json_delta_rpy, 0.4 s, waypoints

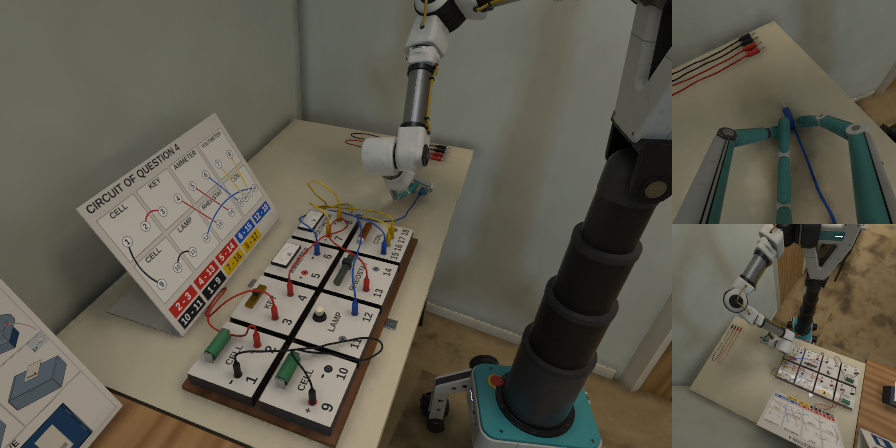R 355 -337 17, -33 -63 -70, -37 77 -52, 20, tips 0 -1 197, 23 13 199, 18 -10 178. Base. Camera 444 753 711, 9 -79 -60, -99 -12 0

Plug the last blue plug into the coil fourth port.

{"arm": {"position": {"x": -7.6, "y": -13.9, "z": -11.7}, "rotation": {"roll": 0.4, "pitch": -0.3, "yaw": 0.5}, "index": {"index_x": -0.1, "index_y": 0.0, "index_z": 0.1}, "middle": {"middle_x": -0.6, "middle_y": -0.2, "middle_z": -0.1}}, "base": {"forward": 0.1, "left": -0.1, "turn_left": 0.0}}
